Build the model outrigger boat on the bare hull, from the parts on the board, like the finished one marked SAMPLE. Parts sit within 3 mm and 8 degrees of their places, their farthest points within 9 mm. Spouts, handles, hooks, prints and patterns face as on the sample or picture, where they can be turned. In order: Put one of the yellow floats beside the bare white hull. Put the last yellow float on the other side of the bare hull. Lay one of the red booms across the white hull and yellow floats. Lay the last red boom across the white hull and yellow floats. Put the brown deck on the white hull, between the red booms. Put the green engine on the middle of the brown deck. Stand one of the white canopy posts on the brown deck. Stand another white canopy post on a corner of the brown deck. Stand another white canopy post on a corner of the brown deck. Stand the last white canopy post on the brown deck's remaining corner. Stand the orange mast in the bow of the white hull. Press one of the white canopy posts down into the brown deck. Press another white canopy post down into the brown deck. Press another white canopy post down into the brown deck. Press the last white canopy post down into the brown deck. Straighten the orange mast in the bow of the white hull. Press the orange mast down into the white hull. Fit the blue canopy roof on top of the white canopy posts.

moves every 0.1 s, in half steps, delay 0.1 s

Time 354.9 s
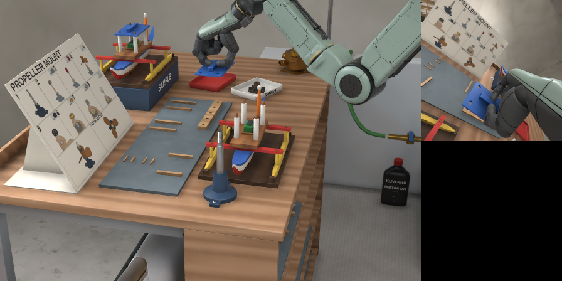C525 R500654695500599510406496535002t522540628i524568631m508554576r487552567e587645639

R548502410498496500500
R548502408500496500500
R548502408500496498500
R547506412498496498500
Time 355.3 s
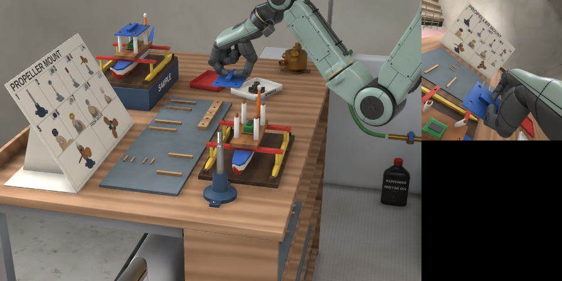C525 R511655675499599511405495532002t522540628i524568631m508554576r487552567e597654627

R541518423
R533530437498498498500
R518534464
R504532489
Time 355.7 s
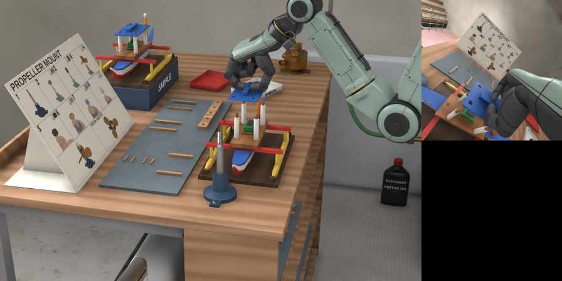C525 R520658658498599511405495530002t522540628i524568631m508554576r487552567e608659616

R498524500
R498512500
R500504500
hold
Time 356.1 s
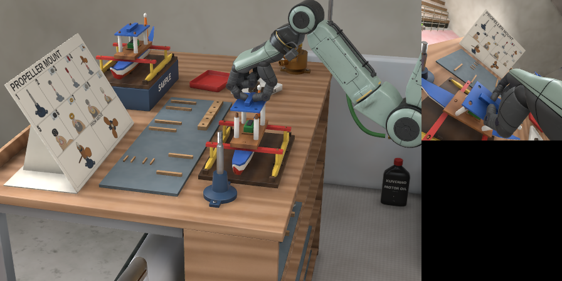C525 R521663657499600510405496530002t522540628i524568631m508554576r487552567e612660614

Ri502492495
hold
hold
R500506502503494504500
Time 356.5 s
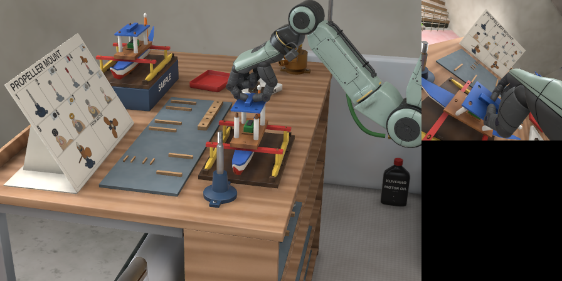C525 R521663657499600510405496530002t522540628i525568630m508554576r487552567e612660614

R501510504505492505500
R500508502505494503500
R498506500
R498506500
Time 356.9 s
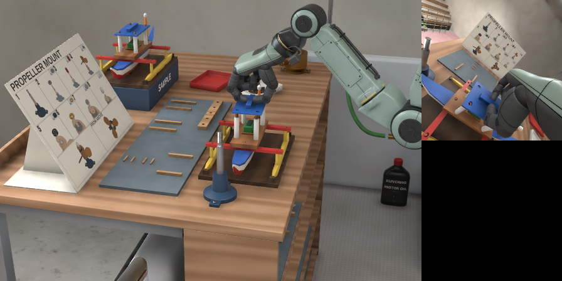C525 R521665657496599512404493526002t522540628i525568630m508554576r487552567e614660613

R500508500
R502508500
R502510500
R500514500
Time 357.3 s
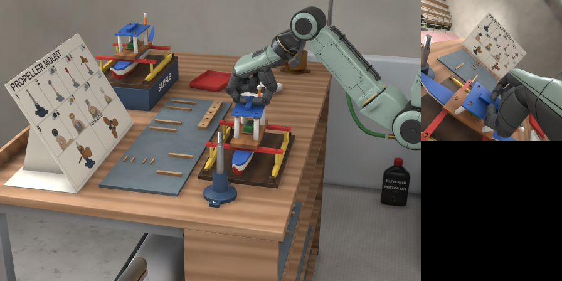C525 R521666657496599513404493525002t522540628i525568630m508554576r487552567e615660613

R500518500
R500520500
R502520500t501507499
hold
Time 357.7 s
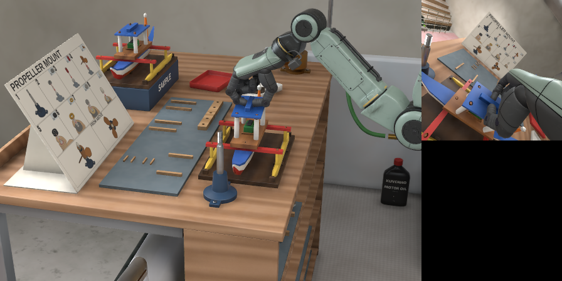C525 R521667657495599513404492525002t522540627i525568629m508554576r487552567e616661612

R500514500t501507498i501491497
hold
hold
hold
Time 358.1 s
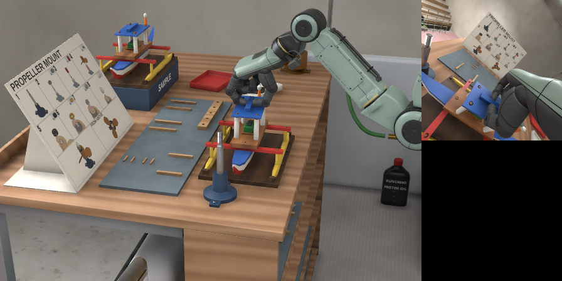C525 R521667657496599513404492526002t522540627i525568629m508554576r487552567e615661613

R502500502
R502488502
R500484500
R500486500
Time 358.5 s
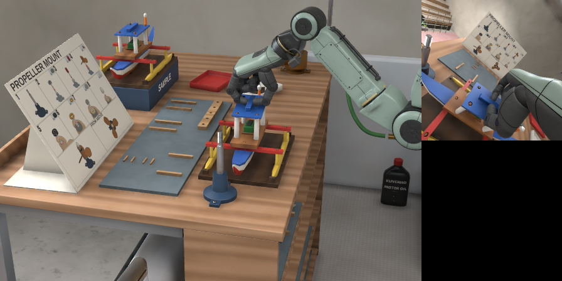C525 R521666657496599513404493525002t522539628i525568630m508554576r487552567e615661613

R500492500
hold
hold
hold
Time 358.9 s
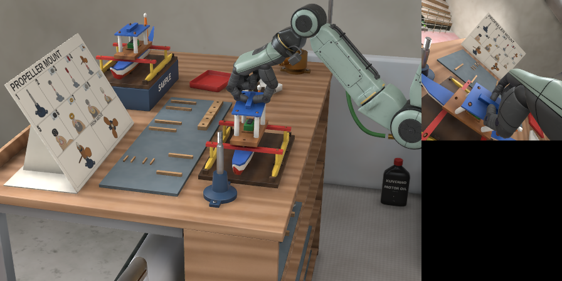C525 R521664657496599513404493526002t522539628i525567630m508554576r487552567e614660613

hold
R500498500494500501500
R500498500489502504500
R500498500487502505500
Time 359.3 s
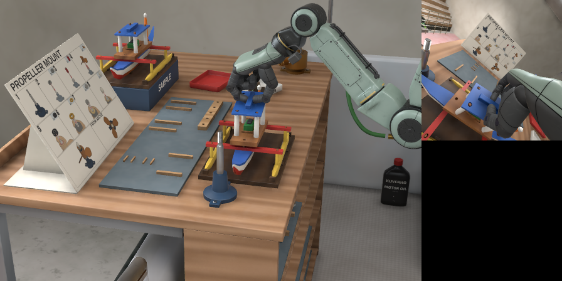C525 R521664657495599510404493526002t522539628i525567630m508554576r487552567e614660614

R500498502488502502500
R500498500492500501500
R500500500496500501500
R502500500498500500500
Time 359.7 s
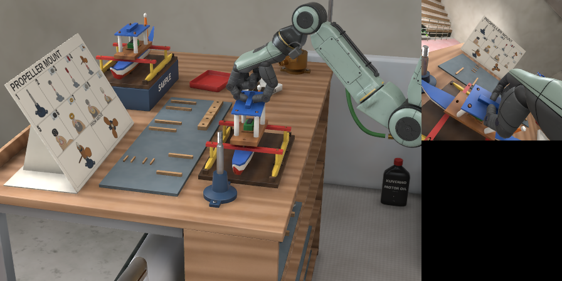C525 R521664657494600503404493527002t522539628i525567630m508554576r487552567e613660615

hold
hold
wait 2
R500498500494502503500
R500498500489502504500
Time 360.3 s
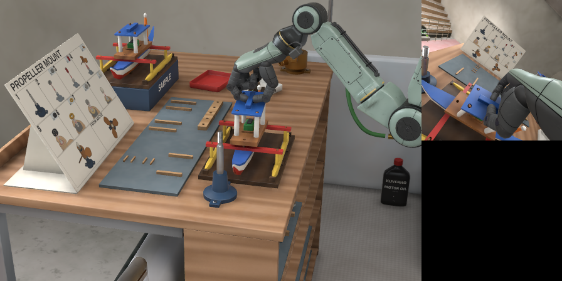C525 R521664657493600502404493527002t522539628i525567630m508554576r487552567e613660615

R500500500487502505500
R500498500489502504500
R500500500492502501500
hold
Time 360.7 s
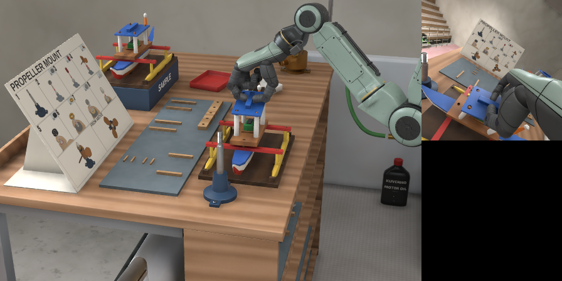C525 R521664657490599494405492529002t522539628i525567631m508554576r487552567e614660616

R500500500498500500500
hold
hold
hold
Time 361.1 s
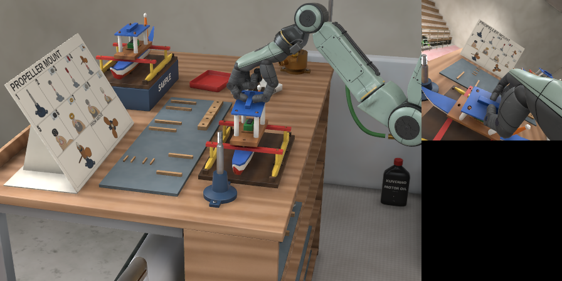C525 R520664657490599492405492530002t522539628i525567631m508554576r487552567e614660616

hold
R500500500494500501500
R502502502487502505500
R503502504485502505500
R502504502487502505500
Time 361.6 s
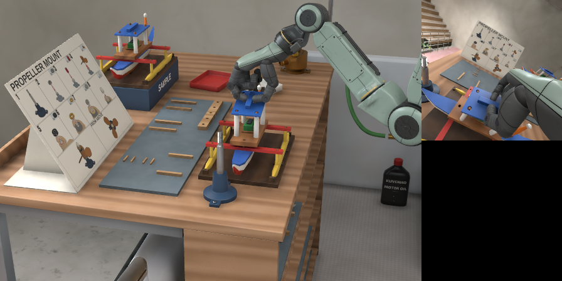C525 R520664656488598487405493531002t522539628i525567631m508554576r487552567e614660617

R500504500491502504500
R500506500
R498504500
R498504500
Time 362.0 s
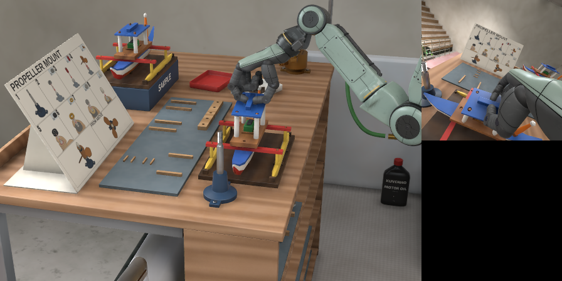C525 R521665656486597481406492532002t522539628i525567631m508554576r487552567e615660617

R498504500
R500502498
R502500498
hold
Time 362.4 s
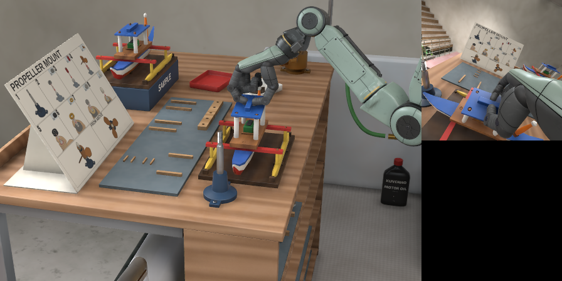C525 R520666656485597481406492532002t522539628i525567631m508554576r487552567e615660617

R504500499
hold
R502500502
R501500504
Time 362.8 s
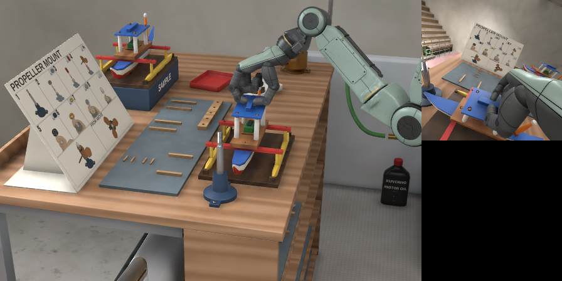C525 R521666656485597481406492532002t522539628i525567631m508554576r487552567e616660616

R499500504
hold
R496500501
R496502499
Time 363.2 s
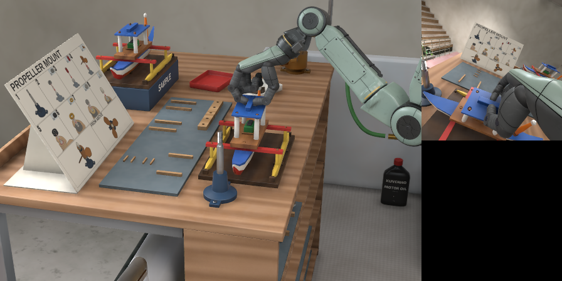C525 R521667657486597481406492532002t522539628i525567631m508554576r487552567e615660617

R500504498
R504506497
R502510498
R502516498
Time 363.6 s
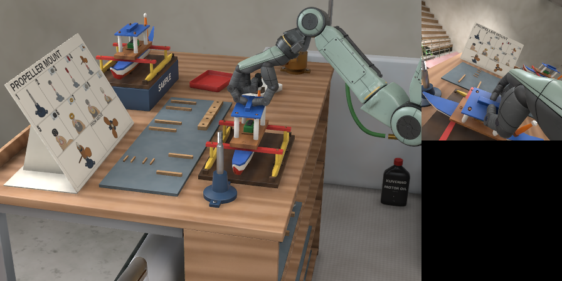C525 R520667657485597481406492533002t522540628i525568631m508554576r487552567e615660616

R502520500
R500522500
R500518500
R500516498
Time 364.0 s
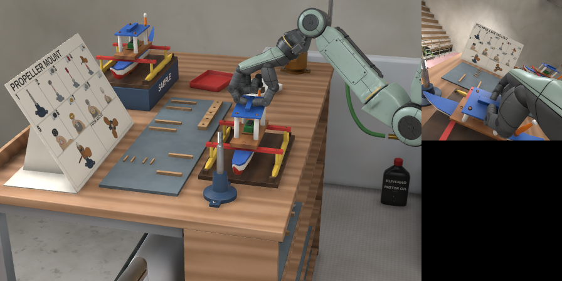C525 R520667657485597481406492532002t522540626i525568630m508554576r487552567e616660616

R500514498
hold
hold
R500500500
R500488500
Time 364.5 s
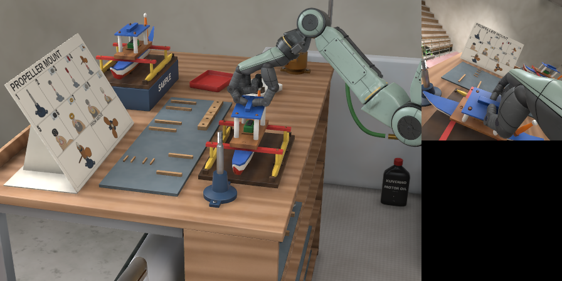C525 R520667657485597481406492532002t522540626i525568630m508554576r487552567e616660616

R500484500
R502484500
hold
hold
